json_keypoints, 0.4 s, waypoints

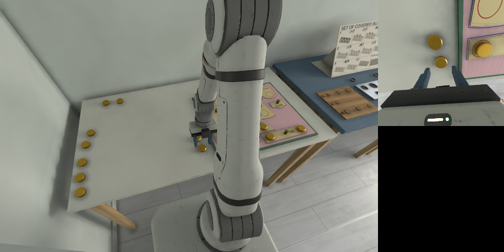R 390 -48 58, -15 1 -99, -6 -100 0, 54. Base. Camera -4 129 718, 60 -17 -78, -28 -96 0
{"arm": {"points": [407.5, -49.2, 176.3, 392.0, -11.0, 57.6, 387.8, -85.2, 57.6]}, "base": [0.0, 0.0, 0.000]}

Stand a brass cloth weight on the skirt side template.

{"arm": {"points": [406.2, -48.2, 149.3, 390.8, -9.9, 30.7, 386.7, -84.0, 30.4]}}
